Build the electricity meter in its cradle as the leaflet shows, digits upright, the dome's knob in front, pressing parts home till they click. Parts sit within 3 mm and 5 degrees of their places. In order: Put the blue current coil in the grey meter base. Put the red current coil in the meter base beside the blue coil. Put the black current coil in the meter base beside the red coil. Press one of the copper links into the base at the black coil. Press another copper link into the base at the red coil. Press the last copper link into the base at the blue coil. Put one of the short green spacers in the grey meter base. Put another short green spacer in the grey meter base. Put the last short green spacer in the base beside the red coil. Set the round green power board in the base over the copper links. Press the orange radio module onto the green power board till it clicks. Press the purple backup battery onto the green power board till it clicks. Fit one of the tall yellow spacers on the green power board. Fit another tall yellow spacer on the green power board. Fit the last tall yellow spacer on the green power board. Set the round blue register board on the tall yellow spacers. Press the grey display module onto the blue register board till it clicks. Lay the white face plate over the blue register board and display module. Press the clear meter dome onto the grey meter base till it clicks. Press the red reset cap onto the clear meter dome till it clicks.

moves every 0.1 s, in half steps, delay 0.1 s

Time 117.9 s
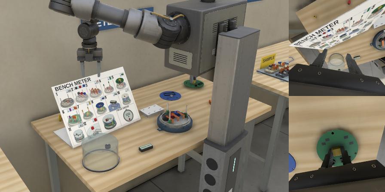C525 R583712758501600500571500571025e622595748 L438642609500600500600500503060e428547555

R441460432500502500500e470486507
R433464420500504500500e457492507
R431466419e447494507
R428464417498504499500
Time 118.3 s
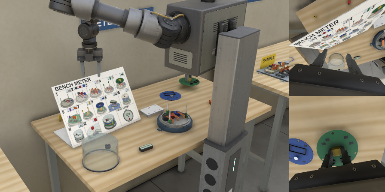C525 R571704744501600500573499569025e614593749 L438643608500600500600500503060e428547555

R428464417
R429466415498502499500
R428466417500504500500
R428466417
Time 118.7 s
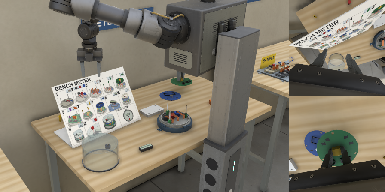C525 R556696726501600500574499567025e598593749 L438642609500600500600500503060e428547555

R429466415500504500500e398492485
R431468416e397492479
R428466417498504499500e394490471
R429466418498504499500e396488465
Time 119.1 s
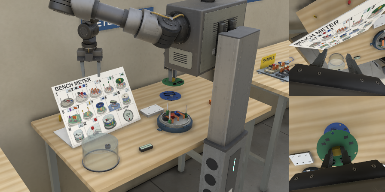C525 R541689708501600500576499565025e576592745 L438643609500600500600500503060e428547555

R429466418500504500500e395484457
R431466419e395466452
R437470424500502500500e402462447
R453476443e434474462
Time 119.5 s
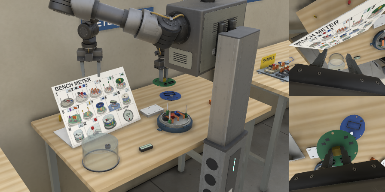C525 R526682691501600500577499564025e554586734 L438643609500600500600500503060e428547555

R470484464498502499500e461490472
R487492485e484498488
R497498498499500502500e497496498
Re502498501
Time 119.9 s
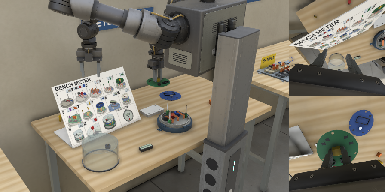C525 R520680684502600500578499563025e548585731 L438643608500600500600500503060e428547555

hold
hold
B493500500
B480500500
